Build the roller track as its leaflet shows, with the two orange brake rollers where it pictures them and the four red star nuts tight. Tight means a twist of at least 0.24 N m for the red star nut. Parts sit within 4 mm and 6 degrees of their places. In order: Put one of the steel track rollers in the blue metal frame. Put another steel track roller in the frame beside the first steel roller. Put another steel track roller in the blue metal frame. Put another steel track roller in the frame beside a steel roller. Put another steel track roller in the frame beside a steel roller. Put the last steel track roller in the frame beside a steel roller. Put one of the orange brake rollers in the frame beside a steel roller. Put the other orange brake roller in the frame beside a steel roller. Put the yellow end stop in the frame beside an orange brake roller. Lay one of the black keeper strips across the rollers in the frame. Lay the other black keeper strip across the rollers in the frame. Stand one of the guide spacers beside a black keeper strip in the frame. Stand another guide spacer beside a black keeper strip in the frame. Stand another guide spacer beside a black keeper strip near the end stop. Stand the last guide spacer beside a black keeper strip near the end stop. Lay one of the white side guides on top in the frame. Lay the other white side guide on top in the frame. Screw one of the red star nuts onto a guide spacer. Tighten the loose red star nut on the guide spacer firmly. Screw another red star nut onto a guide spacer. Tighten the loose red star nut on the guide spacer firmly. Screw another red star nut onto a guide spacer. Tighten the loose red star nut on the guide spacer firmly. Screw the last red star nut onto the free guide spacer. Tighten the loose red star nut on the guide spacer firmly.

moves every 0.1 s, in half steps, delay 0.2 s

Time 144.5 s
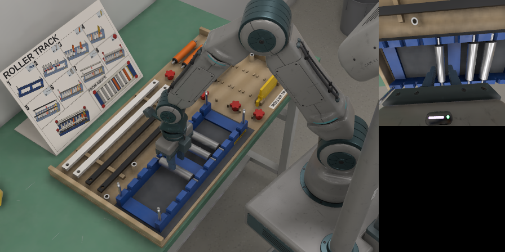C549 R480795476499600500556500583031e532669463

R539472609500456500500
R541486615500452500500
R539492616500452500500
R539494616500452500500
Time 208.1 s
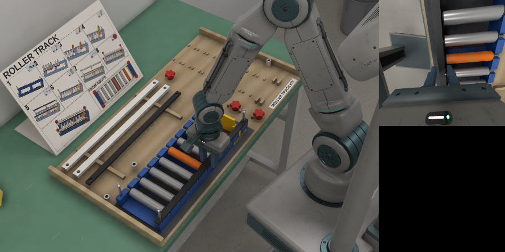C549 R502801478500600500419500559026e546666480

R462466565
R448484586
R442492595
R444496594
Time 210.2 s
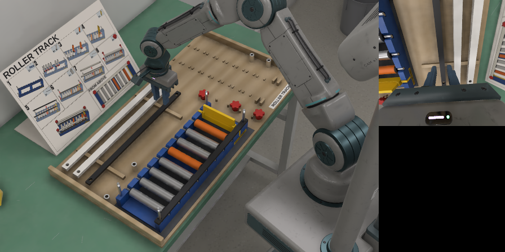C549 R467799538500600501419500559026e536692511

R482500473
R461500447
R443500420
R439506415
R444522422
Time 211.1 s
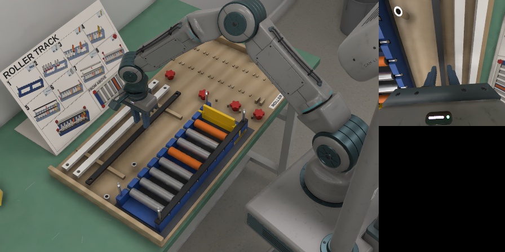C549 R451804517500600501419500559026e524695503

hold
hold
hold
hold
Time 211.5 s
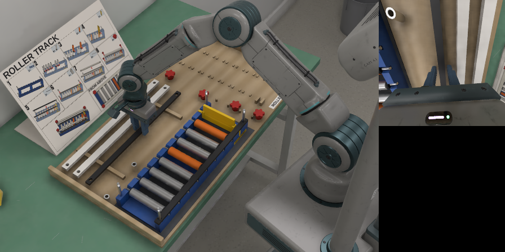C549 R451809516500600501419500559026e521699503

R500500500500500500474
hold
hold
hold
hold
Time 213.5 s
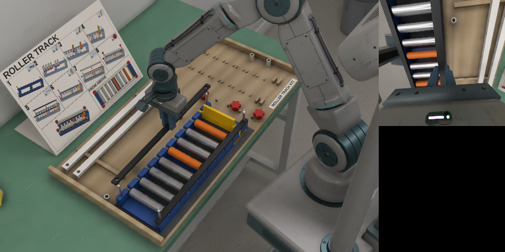C549 R475784498501600500419501559015e544672490

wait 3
R501506502501500502500
R500512500502500503500
R500518500
R500520500
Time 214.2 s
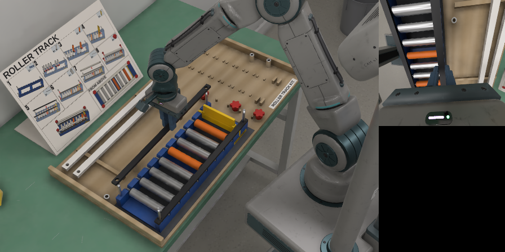C549 R475784498501600500419501559015e543672491

R501530502
R501540502
R500552500
R499554498
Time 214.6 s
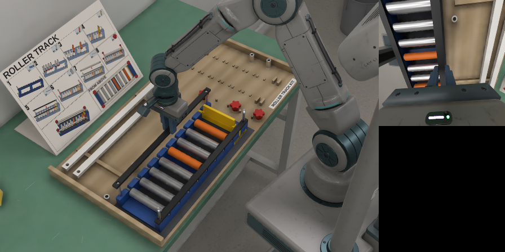C549 R475788498500600501419500559015e541673491

R502546499
R502534499
R502518499
hold
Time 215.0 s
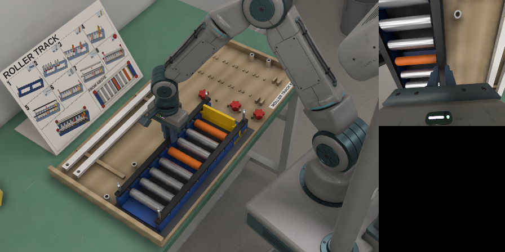C549 R475799498500600501419500559015e536678494

hold
R501500502500500500514
R500500500500500500511
R500500500
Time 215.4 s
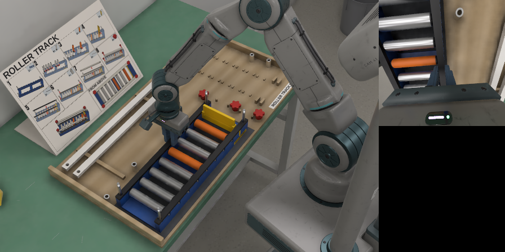C549 R475801498500600501419499559015e535679494

R500500500
R496488498
R489466493500504500500
R471458482500512500500
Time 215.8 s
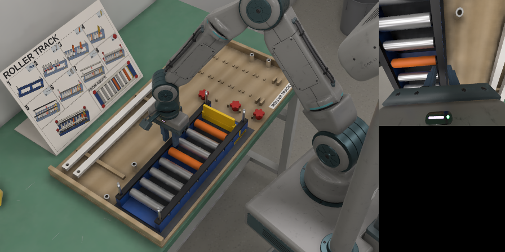C549 R475801498500600501419500559026e535679494

R446466463500522500500
R424484450500528500500
R416494444500532500500
R421506447500532500500
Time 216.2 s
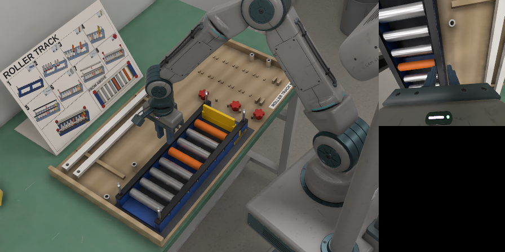C549 R470795495500600501424499565026e534677491

R425516452500530500500
R441528463500524500500
R463534475501514502500
R484528489500506503500
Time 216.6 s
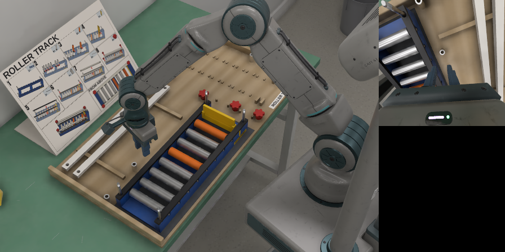C549 R453795484500600501440500580026e523683485

R496514498
hold
R500500500
hold
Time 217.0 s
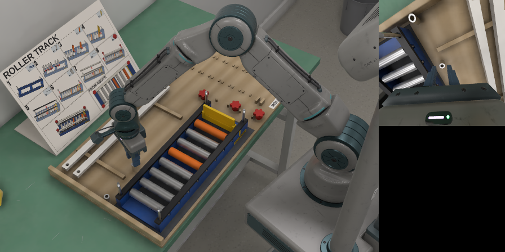C549 R448801481500600500445499584026e517688483

R500500500
hold
hold
hold
R500516500
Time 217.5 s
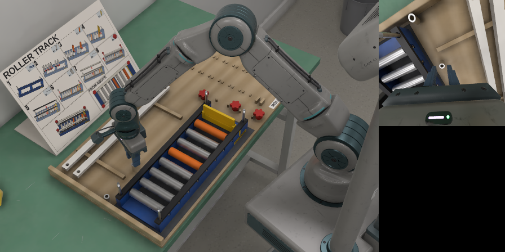C549 R448801481499600500445499584026e517688483

R500534500
R500542500
R500536500
R500520500
hold
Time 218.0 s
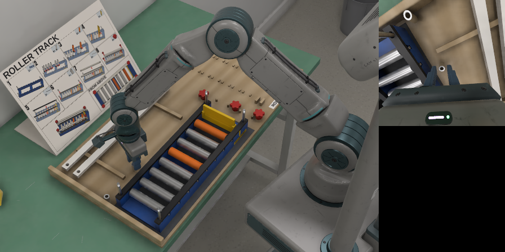C549 R448806481499600500445499584026e515690484

hold
R500500500500500500474
hold
hold
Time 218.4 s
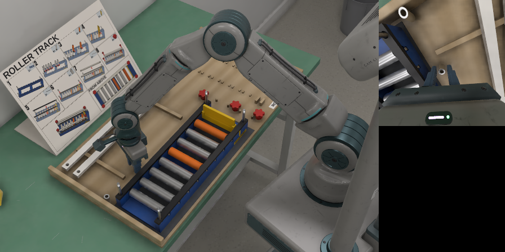C549 R448809481499600500445499584026e514692484

hold
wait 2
R499468496
R497436487
R493408468
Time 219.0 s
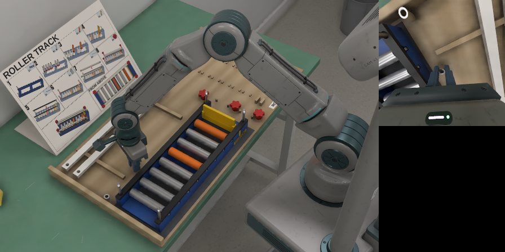C549 R448809481499600500445499584015e514692484

R490406447
R483410429
R483418419
R481426413
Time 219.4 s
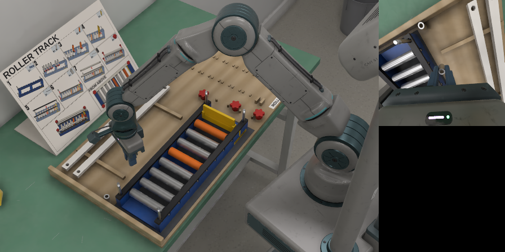C549 R447793475499600500445499584015e519684480

R479436415
R483460429
R488484449
R495500474
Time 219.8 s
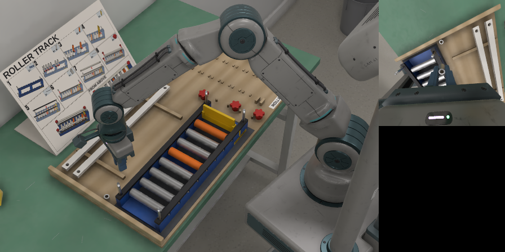C549 R443778459499600500445499584015e520679471

hold
hold
hold
hold
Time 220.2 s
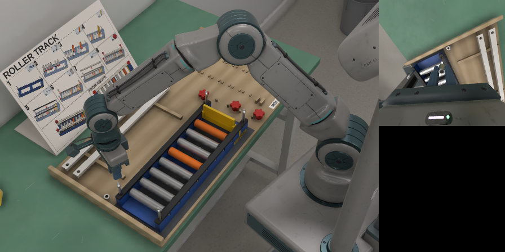C549 R441776451499600500445499584015e519680468

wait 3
R500518500
R501534502
R501540502
R500530500
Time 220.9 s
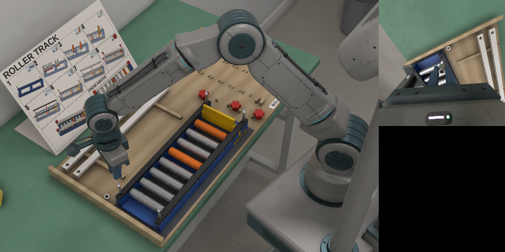C549 R441777452499600500445499584015e519680468

R500528500
R500532500
R500544500
R500552500
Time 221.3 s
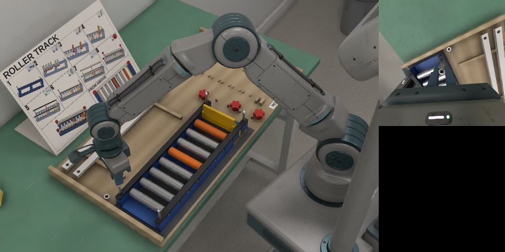C549 R441784452499600500445499584015e516683468

R500550500
R500536500
R500518500
hold
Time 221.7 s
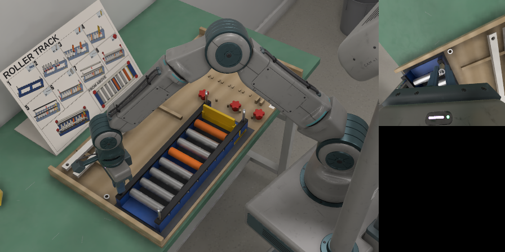C549 R441794452499600500445500584015e513686468

hold
R500500500500500500514
R500500500500500500511
hold
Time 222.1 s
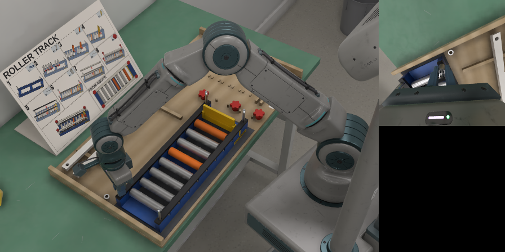C549 R441796452499600500445499584015e512687468

hold
R501494502
R500468500
R500440503
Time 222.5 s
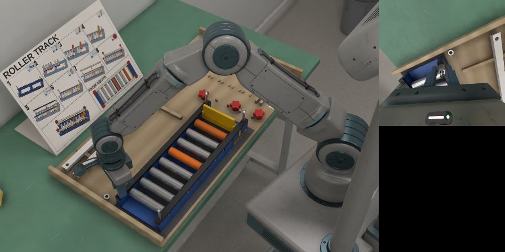C549 R441796452499600500445499584026e512687468

R497426510492490503500
R495432519486480508500
R493454531479472512500
R492476532475466517500e530502578
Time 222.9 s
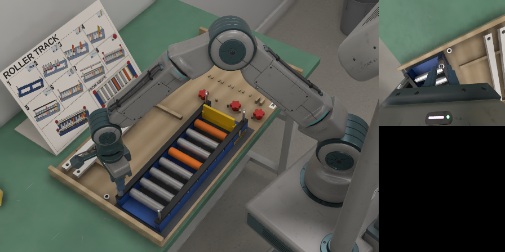C549 R441788452499600500445499583026e516683469

R490494533473462521500
R487504533474462522500
R484524522476464524500
R480550510477468523500
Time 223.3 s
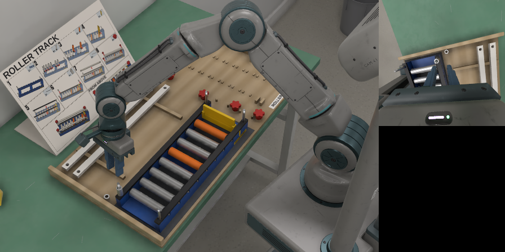C549 R439781458490598482426505567026e522683483

R477576493482476519500
R476588478488484514500
R481580472495490506500
R487558477
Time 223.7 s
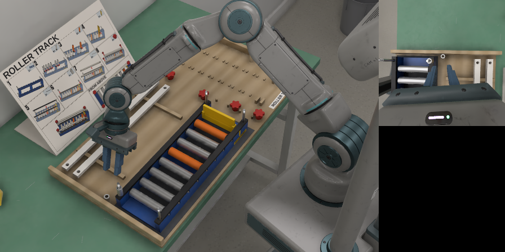C549 R436789461481592465413501549026e522693498

R493528488
R498510494
R500500500
hold
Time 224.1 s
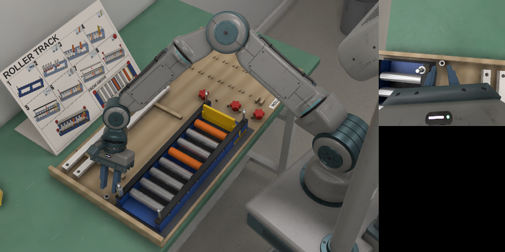C549 R433801457481590462411500545026e516702499

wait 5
R497516492
R492530486
R491538485
R493532488
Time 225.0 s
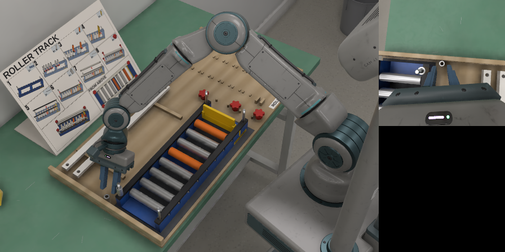C549 R432802456480590462411499545026e515702499

R498520491
R498508494
R498502497498500501474
R498502497
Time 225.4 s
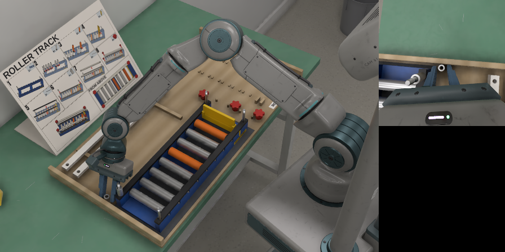C549 R431808454480590462411499545026e512706498

R500502497500500500500
hold
hold
hold
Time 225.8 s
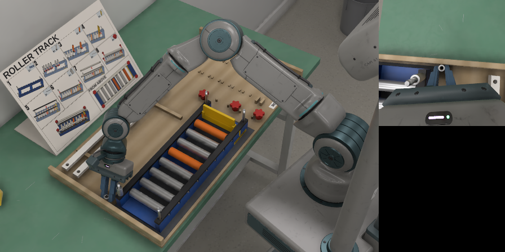C549 R431809454480590462411499545015e512706498

R505472509
R512442521
R521412534
R531402534
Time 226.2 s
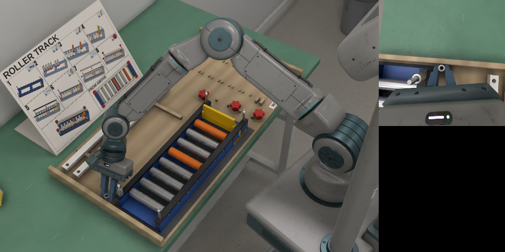C549 R431806455480590462411499545015e512705498

R545402516
R562410492
R577430466
R581446445
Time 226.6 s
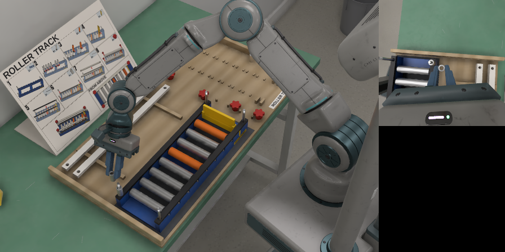C549 R439787459480590462411499545015e523693500

R582464429
R582474424
R582480424
R576486426
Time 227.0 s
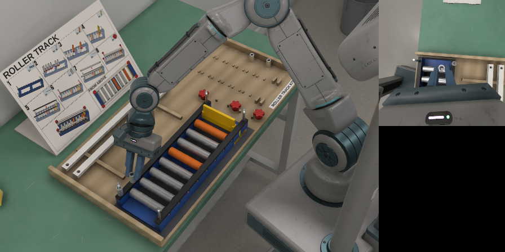C549 R455777448480590462411499545015e536679495

R556498439
R534512453
R514512476
hold
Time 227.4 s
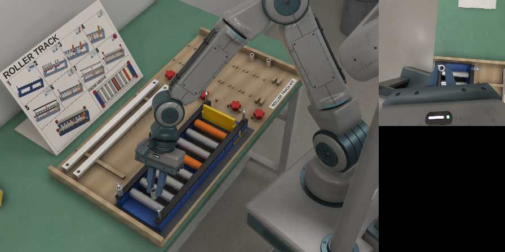C549 R468775434480590462411499545015e543670487

hold
hold
R500500500
hold
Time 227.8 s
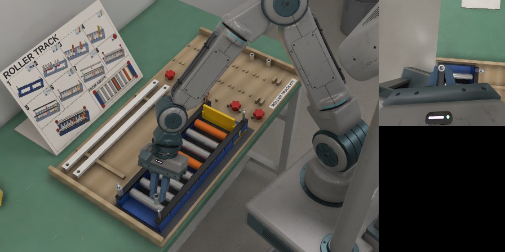C549 R469776432480590462411499545015e543670486

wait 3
R500518500
R500534500
R500540500
R500532500
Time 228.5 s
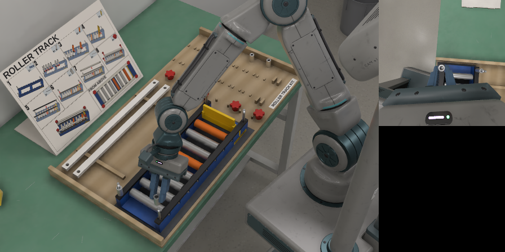C549 R469778432480590462411499545015e542670486

R503528500
R500532500
R500546500
R500554500
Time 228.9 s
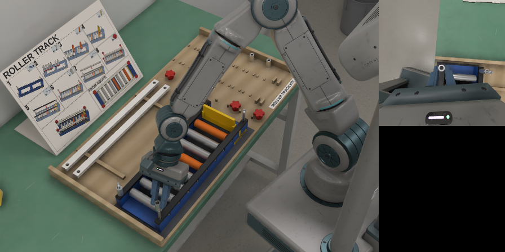C549 R469785432480590462411499545015e538673487

R500550500
R500536500
R502520499
hold
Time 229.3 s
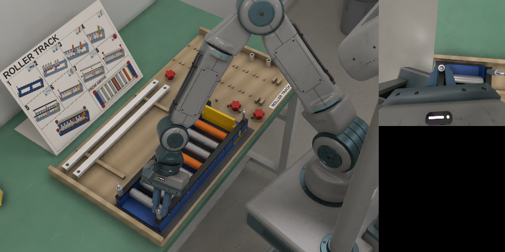C549 R469795432480590462411499545015e532677488

hold
R500500500500500500514
R500500500500500500511
hold
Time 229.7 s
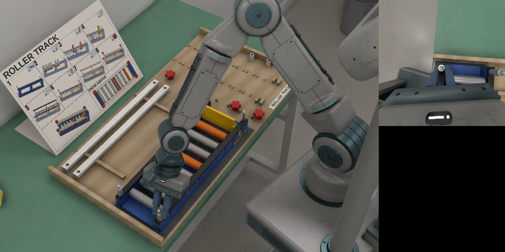C549 R469796432480590462411499545015e530679488

R500500500
R501496502
R508476517500504497500
R519454538501510494500
R534450567501526484500
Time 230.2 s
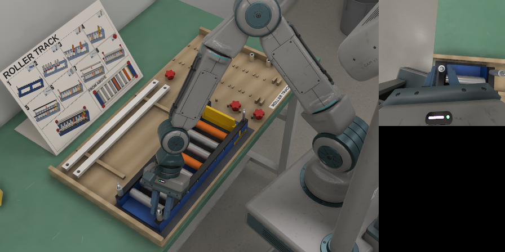C549 R469796432480590462411499545026e530678488

R546464586502542476500
R549484593502552470500
R551496592505556471500
R549502593506558472500
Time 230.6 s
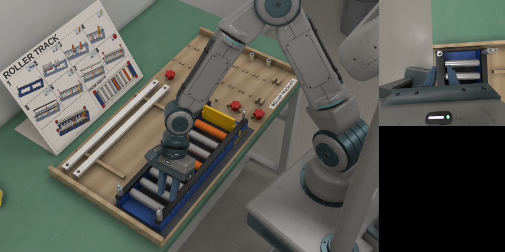C549 R475788444482592465420507559026e542672489

R548502592506558472500
R550502590506558475500
R548502592507558477500
R551502592510560477500
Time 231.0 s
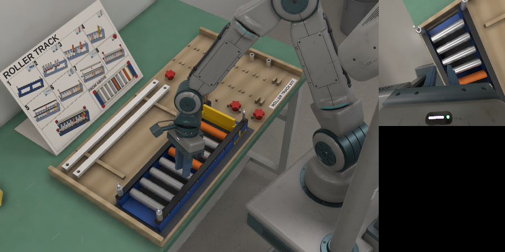C549 R484787460487595473447516583026e550666485

R548502592511560479500
R548502592511560479500
R548502592511558481500
R551502592512558483500
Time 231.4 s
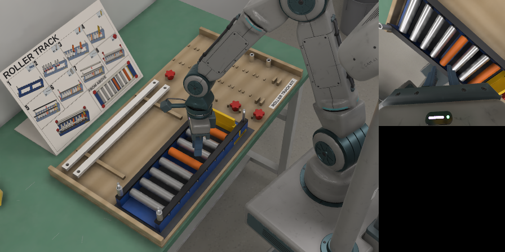C549 R495788480494598483493517598026e555663481

R550502590515560483500
R548502592516560485500
R547502593516560488500
R549502593517560489500
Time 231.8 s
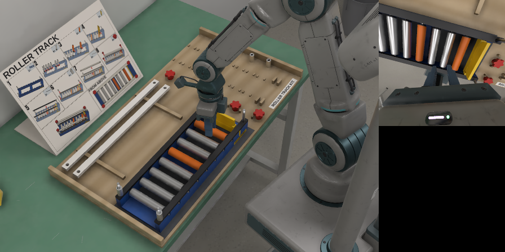C549 R506788498501600492535508593026e556662480

R550502590518560491500
R550502590521560491500
R548502592519560492500
R548502592521560494500
